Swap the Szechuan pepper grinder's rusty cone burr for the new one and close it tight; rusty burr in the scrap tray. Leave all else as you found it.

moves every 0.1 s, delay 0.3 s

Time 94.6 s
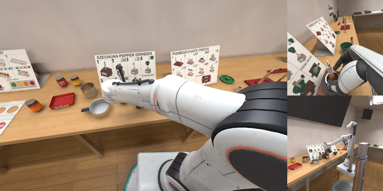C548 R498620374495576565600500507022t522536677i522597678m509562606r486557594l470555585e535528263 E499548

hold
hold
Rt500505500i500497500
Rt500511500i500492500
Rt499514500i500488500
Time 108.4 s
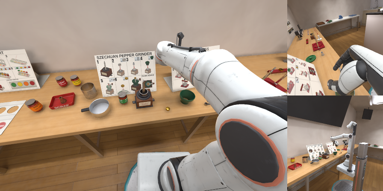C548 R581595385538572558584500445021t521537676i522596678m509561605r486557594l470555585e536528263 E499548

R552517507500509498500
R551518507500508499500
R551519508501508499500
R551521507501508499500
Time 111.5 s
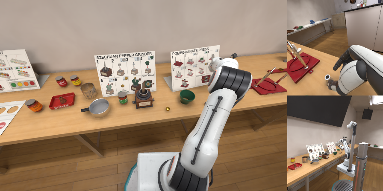C548 R679636400563569534548500412021t521537676i522596678m509561605r486557594l470555585e571560321 E499548

R506509502
hold
hold
R499498500
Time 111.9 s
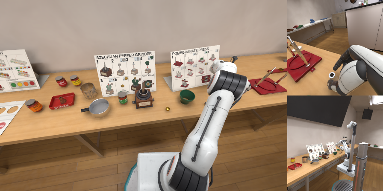C548 R684641402563569534548500412021t521537676i522596678m509561605r486557594l470555585e574566324 E499548

R499499500
Rt500502501i500496500
Rt500507501i500491500
Rt500512500i501487500
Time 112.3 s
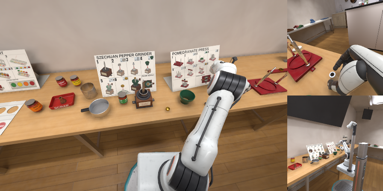C548 R684641402563569534548500412021t521537676i522596678m509561605r486557594l470555585e574566324 E499548

Ri500491500
Rt500505498i500495498m500500499r500500499l500500499
Rt501509497i501491496m500500496r500500496l500501497
R500499499500500501500t502515495i503486494m500499495l501500496
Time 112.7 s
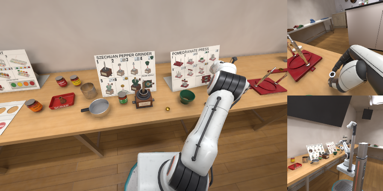C548 R684641402563569535548500412008t521545677i522587679m509562605r486557594l470555585e574566324 E499548

Ri502487496m500500495r500500496l501501496
Rm500500495r500500496l501501496
Rm500500496r500501496l501501496
Rm500500496r500501496l501501497
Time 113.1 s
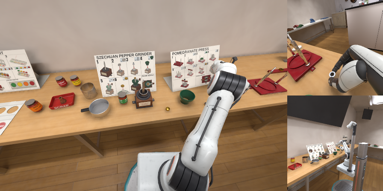C548 R684642402563570535548500412006t521546676i523585677m509561601r486557590l470556581e574566324 E499548

Rm500500496r500501496l500501497
hold
Rm500500496r500501496l500501497
hold
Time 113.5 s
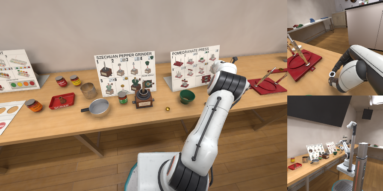C548 R684642402563570534548500412006t522546676i522585678m509562595r486558584l470557576e574566324 E499548

Rm500501496r499501497l500501498
R498497499
Rm500502498r499502499l500501499
hold
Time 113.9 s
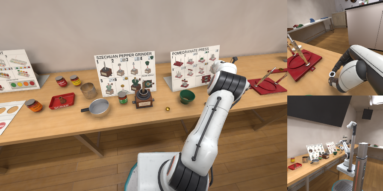C548 R684642402563570534548500412006t522546676i522585678m509562592r486559581l469558573e574566324 E499548

hold
R499486498
R495475497
R479473493
R462479489500499500500
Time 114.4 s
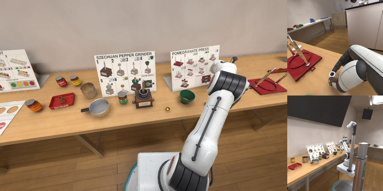C548 R684641402563570534548500412007t522546676i522585678m509564589r485560580l469560572e574566324 E499548

R453483487
R450486486500499500500
R449487485
R449486485500499500500
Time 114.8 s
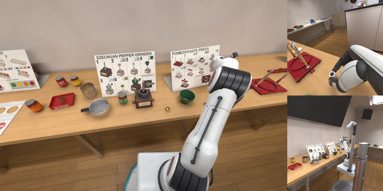C548 R675632400563570535549500413007t522546676i522585678m509564589r485560580l469560572e568557319 E499548

R450487485
R449488485499499501500
R450488486499498501500
R450487486499498501500
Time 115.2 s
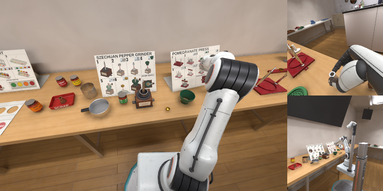C548 R651626393562569537551500414007t522546676i522585678m509564589r485560580l469560572e554543307 E499548

R449486486499498501500
R449486486500497501500
R450487486500496501500
R450487486500496500500
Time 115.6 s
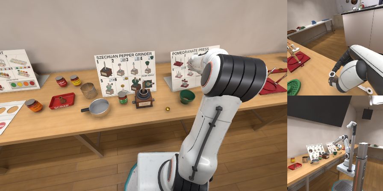C548 R632621388561569539554500416007t522546676i522585678m509564589r485560580l469560572e547537299 E499548

R451487487499496500500
R451487487499496501500
R450487487500495501500
R451487488500495501500
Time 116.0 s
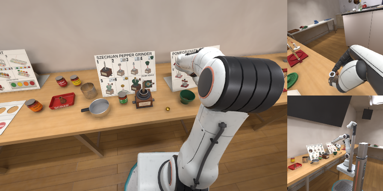C548 R607615382559569543559500419007t522546676i522585678m509564589r485560580l469560572e538531284 E499548

R450487488499494501500
R450486488499494501500
R450486488500493501500
R451487489500493501500
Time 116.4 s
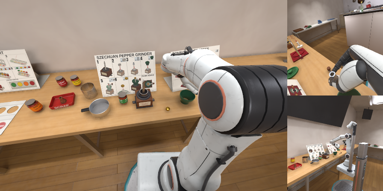C548 R586609376555569547565500424007t522546676i522585678m509564589r485560580l469560572e535528273 E499548

R450487489500493501500
R450487490500493501500
R451487491500492500500
R450486492499492500500
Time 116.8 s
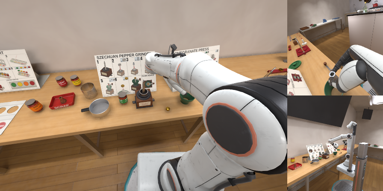C548 R563603371550569552572500431007t522546676i522585678m509564589r485560580l469560572e535528266 E499548

R450487492499491501500
R450487493500491501500
R451487493500491501500
R451487494500490501500
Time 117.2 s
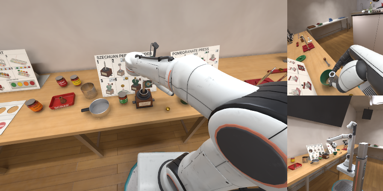C548 R541597368544570557580499440007t522546676i522585678m509564589r485560580l469560572e535528263 E499548

R451487494500489501500
R451487495500489500500
R450486495500489501500
R452487495500490501500
